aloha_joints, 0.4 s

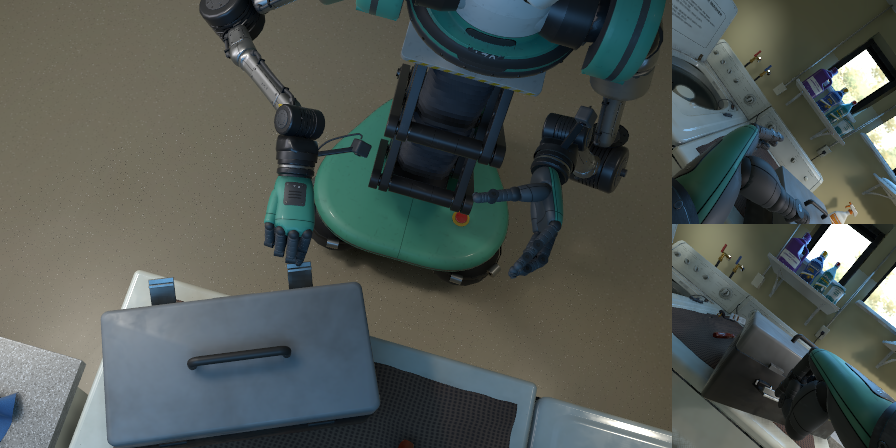R joints 32 56 -20 125 31 -54 37, 566 -214 131, 53 11 -84, 82 17 54, 0, tips 21 44 80, 18 46 124, 6 44 75, -10 40 66, -22 39 60. L joints 28 14 -22 143 -6 -67 114, 492 67 301, 66 -75 6, -75 -66 0, 96, tips 15 12 123, 21 -106 124, 4 -106 125, -13 -107 122, -28 -104 102. Torso joints 253. Camera 974 -149 1432, -35 -1 -94, -26 96 8
[0.482, 0.248, -0.380, 2.494, -0.106, -1.174, 1.998, 1.00, 0.015, 0.012, 0.123, 0.021, -0.106, 0.124, 0.004, -0.106, 0.125, -0.013, -0.107, 0.122, -0.028, -0.104, 0.102, 0.560, 0.984, -0.346, 2.184, 0.548, -0.946, 0.643, 0.00, 0.021, 0.044, 0.080, 0.018, 0.046, 0.124, 0.006, 0.044, 0.075, -0.010, 0.040, 0.066, -0.022, 0.039, 0.060, 0.253]

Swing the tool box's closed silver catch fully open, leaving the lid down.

[0.482, 0.248, -0.380, 2.493, -0.106, -1.174, 1.997, 1.00, 0.015, 0.012, 0.123, 0.021, -0.106, 0.124, 0.004, -0.106, 0.125, -0.013, -0.107, 0.122, -0.028, -0.104, 0.102, 0.782, 0.990, -0.317, 2.189, 0.737, -1.131, 0.586, 0.00, 0.021, 0.045, 0.080, 0.018, 0.048, 0.125, 0.006, 0.044, 0.075, -0.010, 0.040, 0.066, -0.022, 0.039, 0.060, 0.254]
